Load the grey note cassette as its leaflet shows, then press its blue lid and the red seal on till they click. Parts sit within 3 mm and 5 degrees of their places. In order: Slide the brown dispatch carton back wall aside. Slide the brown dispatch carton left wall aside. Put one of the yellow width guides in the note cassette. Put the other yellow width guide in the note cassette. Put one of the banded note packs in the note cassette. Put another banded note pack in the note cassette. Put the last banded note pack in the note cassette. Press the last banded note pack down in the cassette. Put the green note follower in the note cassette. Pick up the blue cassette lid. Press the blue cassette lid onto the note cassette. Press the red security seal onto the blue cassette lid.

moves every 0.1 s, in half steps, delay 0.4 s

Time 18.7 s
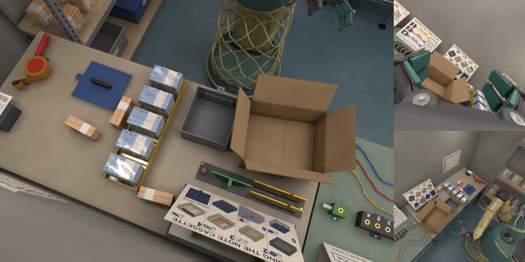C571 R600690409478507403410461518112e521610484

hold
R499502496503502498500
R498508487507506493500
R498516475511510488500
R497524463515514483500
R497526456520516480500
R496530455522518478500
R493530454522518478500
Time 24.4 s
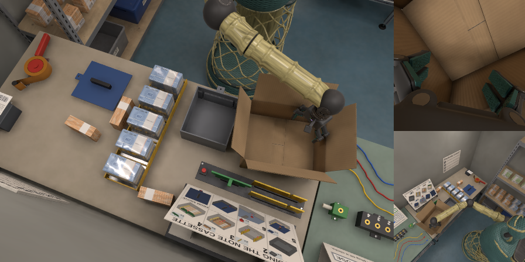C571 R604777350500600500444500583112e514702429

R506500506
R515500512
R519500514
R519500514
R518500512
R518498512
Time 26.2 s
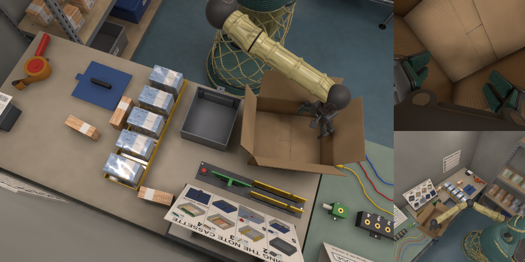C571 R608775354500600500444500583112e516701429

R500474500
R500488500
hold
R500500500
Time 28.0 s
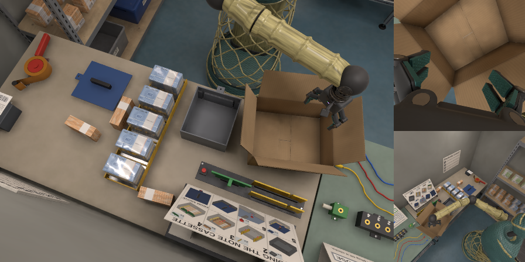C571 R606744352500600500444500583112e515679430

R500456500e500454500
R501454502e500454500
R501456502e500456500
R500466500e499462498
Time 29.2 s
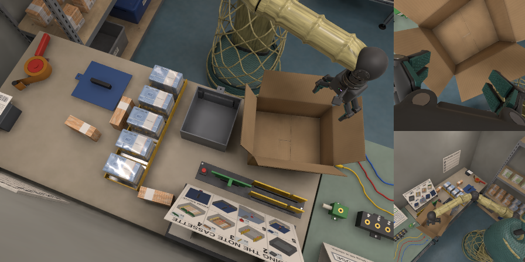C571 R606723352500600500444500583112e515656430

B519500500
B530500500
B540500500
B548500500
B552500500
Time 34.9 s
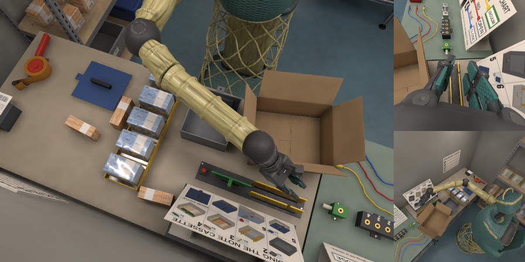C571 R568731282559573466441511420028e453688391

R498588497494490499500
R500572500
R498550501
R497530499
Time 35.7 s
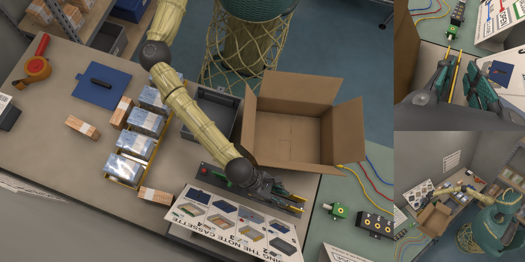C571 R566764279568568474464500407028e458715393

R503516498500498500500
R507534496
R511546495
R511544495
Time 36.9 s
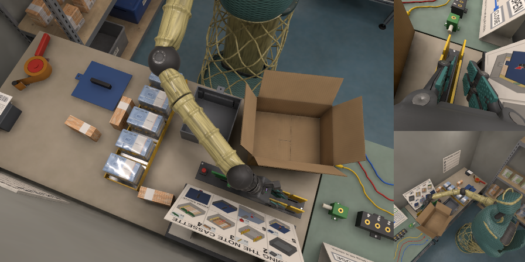C571 R569779278568568474465500407028e465723393

hold
hold
hold
R500482500
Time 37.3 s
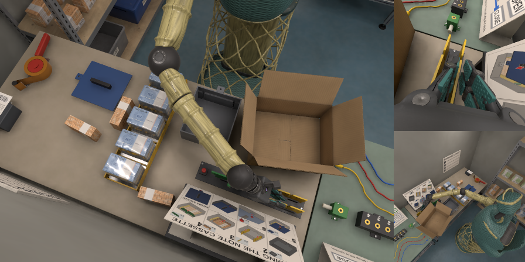C571 R569779278568568474464500407005e465723393

R500462500
R500436500
R501418502
R501402502
R500394500
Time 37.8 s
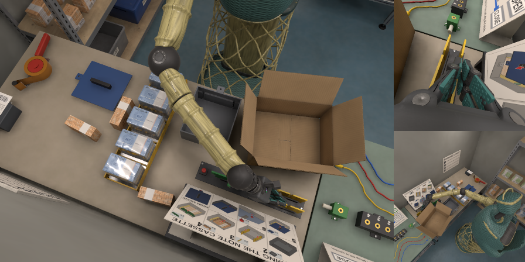C571 R569778278568568474464500407004e465722393

R500388500
R501390502
R500388500
R503388501
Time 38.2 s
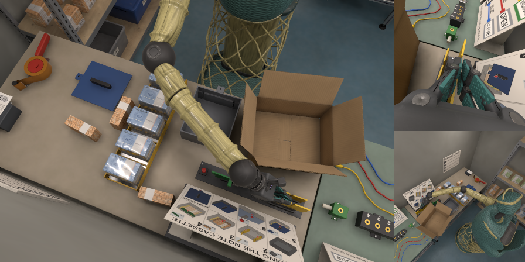C571 R569761278568568474464500407004e461713392

R503388501
R501390502
R498390504
R493392507500502500500
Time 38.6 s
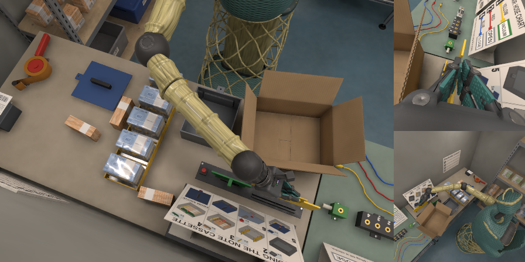C571 R569737278568568474464500407004e458700390

R487392516500508500500
R480394528500512500500e464442514
R467410544499520498500e436444531
R453432560499526498500e415442542
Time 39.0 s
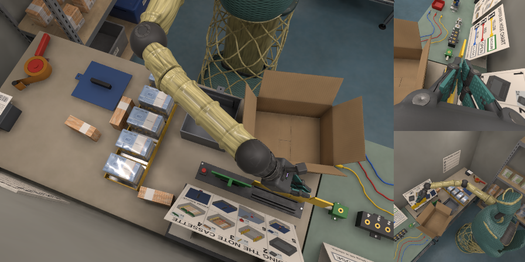C571 R569710278568568474464500407004e457683389

R441464573499532498500
R435494579499536498500
R436526581499536498500
R438538577500534500500
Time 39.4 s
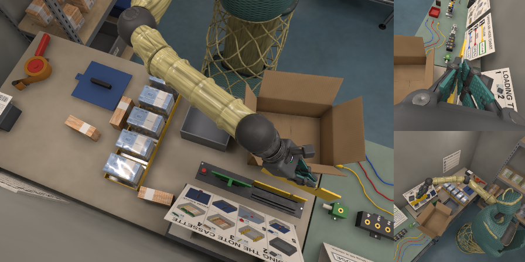C571 R564692284565568467455499411004e449673392

R438548577502534499500e431486558
R440548576502534499500e437500554
R438550577500536500500e444510549
R438550577500536500500
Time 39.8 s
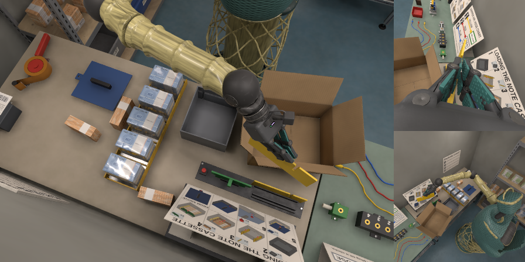C571 R551689300555566449433498426004e427662406

R440552576500536500500
R439552574500536500500
R439552574500536500500e462534537
R439552574500536500500e467538534
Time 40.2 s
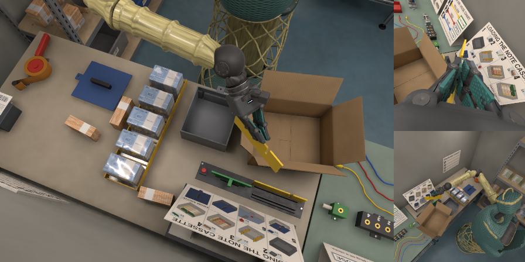C571 R537699317540566436416498446004e413661418

R439552574500536500500e469538533
R439552574500536500500
R438552577501538502500
R437552575501538502500
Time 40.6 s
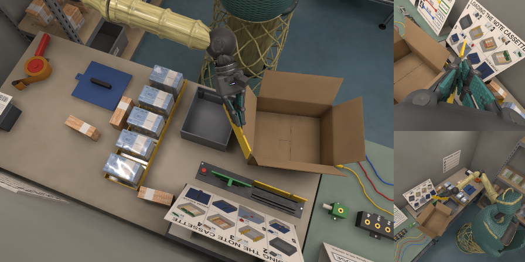C571 R524710334522564427405499470004e403667428

R437552575500538500500
R439554574500536500500
R443560569501534502500
R449566560501532502500e489554517
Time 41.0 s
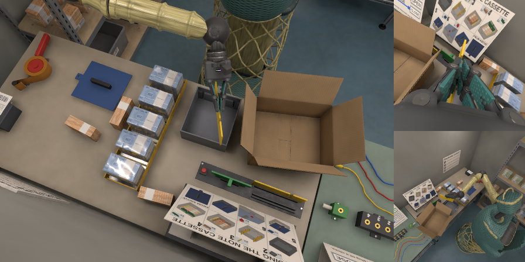C571 R510721351503563423400499496004e396674435

R464572540501522502500
R481570522501514502500
R492554510
R499536503
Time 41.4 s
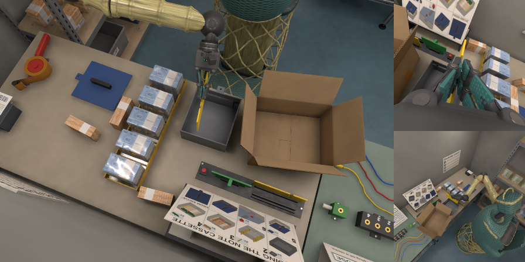C571 R497732367483563424402500522004e392682442

R500518500
hold
hold
hold
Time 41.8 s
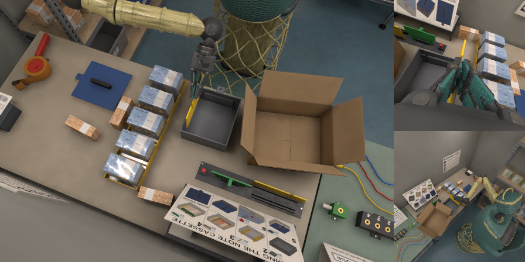C571 R492746373474563426405500533004e391692444

hold
hold
R499510496499502498500
R496522491498502497500
R497526492
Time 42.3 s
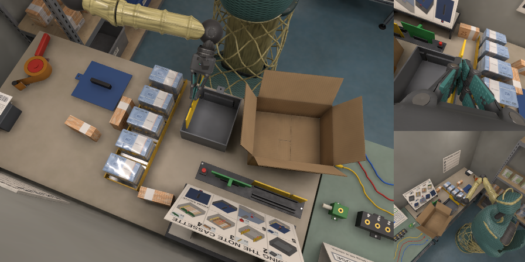C571 R492748373474563427406500533004e391693444

R500524500
R503518508
R504512509
R502512503
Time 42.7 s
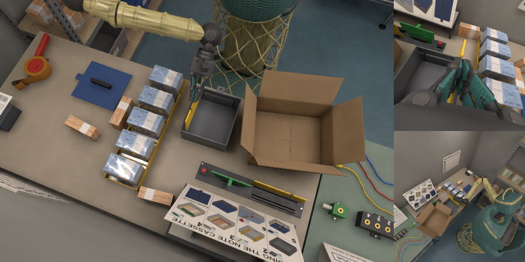C571 R491751372474563426406501534004e391695444

R501518497504500499500
R498526494508500497500
R497532492508500497500
R498534494506500498500
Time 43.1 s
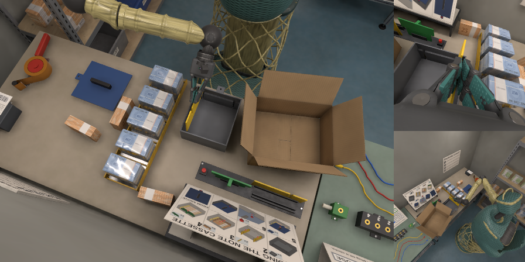C571 R492755373475562426406501534004e391698444

R501534497
R502542499502500499500
R500548500502500499500e502530506
R500548500e502530506
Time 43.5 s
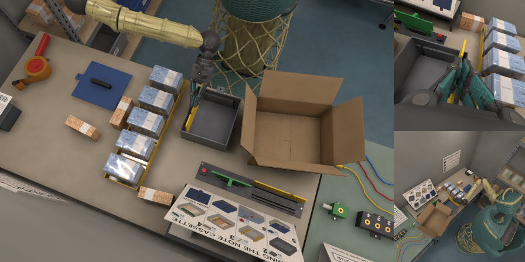C571 R491761372475566429406501534004e392699444

R500546500e505528504
R500536500
R500524500
R500510500
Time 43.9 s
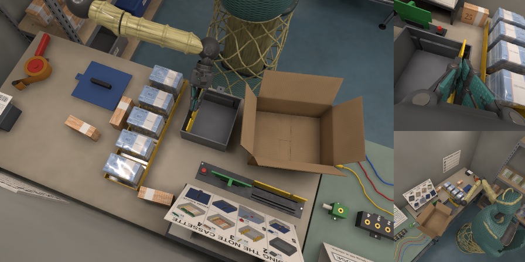C571 R491771371476568430406501534004e392704445

hold
hold
R500506500500500500510
R500506500500500500506
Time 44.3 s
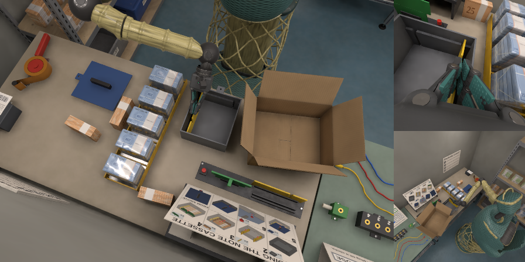C571 R491777371476568430406501534004e393709445

hold
hold
hold
hold
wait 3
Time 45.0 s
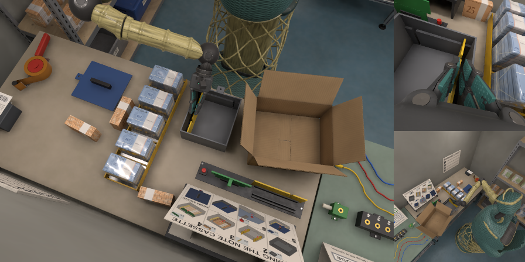C571 R491778371476568430406501534012e393709445

R500482500
R500462500
R501436502
R501418502
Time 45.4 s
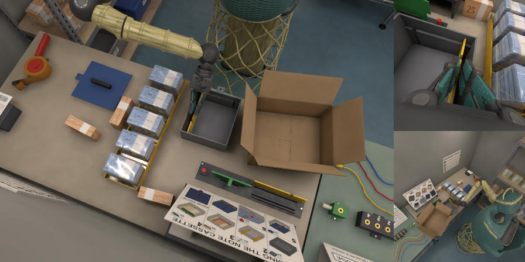C571 R491778371476568430406501534012e393709445

R503404498501498502500
R507396493
R514392488503496501500e501440487
R522396483504492502500
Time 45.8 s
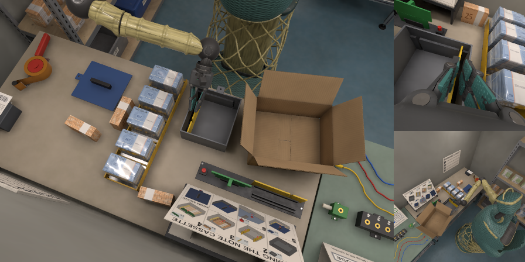C571 R491768371476567430406501534012e392705445

R528400474504488502500
R539404465507484503500
R550416457508480504500
R561426447508476504500e535444455
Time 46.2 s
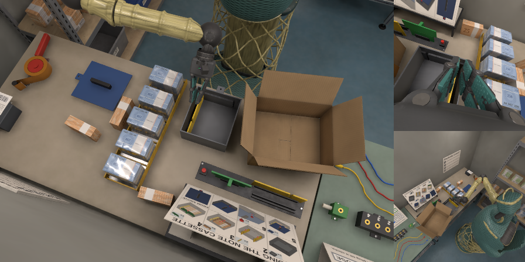C571 R493746370478568431405500531012e391692443

R570442439511472505500e539458450
R574456434511470505516e544466447
R579470431511468505500e547470445
R583484430512466507500e555476442
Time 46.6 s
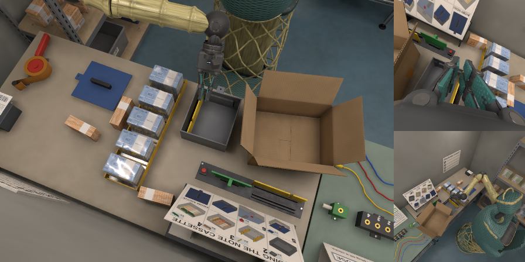C571 R502726362485571432402496518012e395677437

R582488428512464507500e554486445
R581490427512464504500
R581492427512466504500
R582492428511466505500
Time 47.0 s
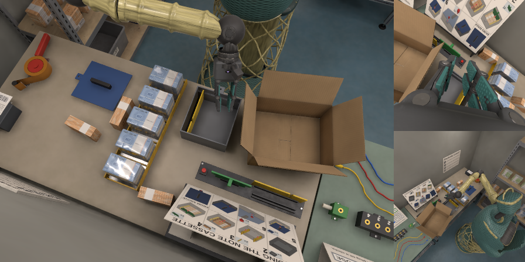C571 R518718347497577436400492495029e405668425

R582492428511466505500e572500445
R582492428512466507500e574506446
R581494427512466507500
R581494427511466505500
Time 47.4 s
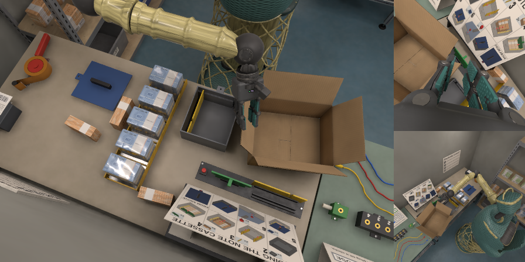C571 R536715332509583445406489469028e419664412

R582494428511466505500
R580494430511466505500e598514452
R579498428512466507500e609516454
R578506426512466507500e617522456
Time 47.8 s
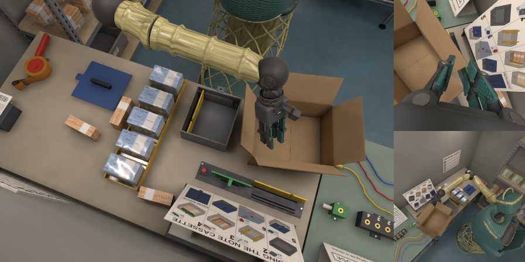C571 R554713316517588457417489445028e436664400

R579518428509468506500
R577532432509470506500
R568556440509472506500
R557572445508476504500
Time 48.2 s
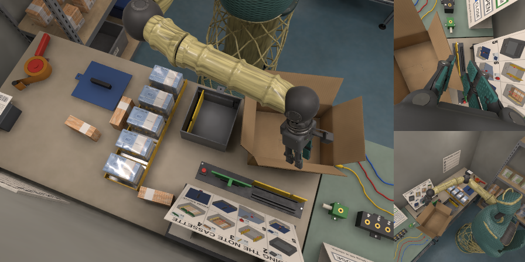C571 R571712301523593471435493425028e458665389

R545590456505480504500
R533600466502486503500
R522608478499490503500
R513610487499494503500
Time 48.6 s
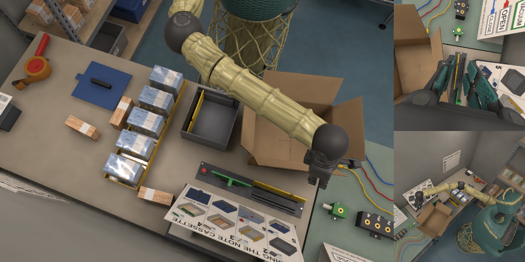C571 R587720287525596485454498411028e486671382

R506612491
R501608494
R497598499498500501500
R497580502
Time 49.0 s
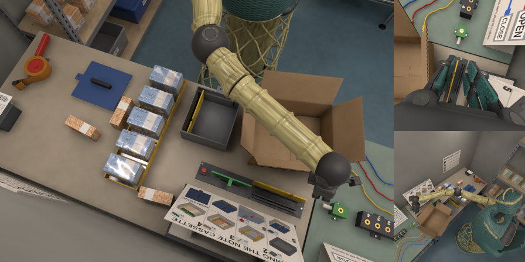C571 R595741281525596491463500407028e505682381

R497554499
R500534500
R501516502
hold
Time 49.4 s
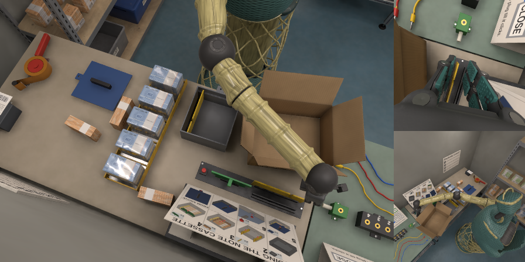C571 R595763280525597491464500407028e510694382

hold
hold
R496512501
R492526503
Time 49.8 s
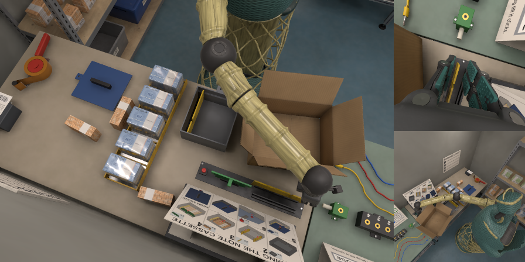C571 R595769280524597490464500407028e512699383

R488536503
R484536506
R481534508
R481530508
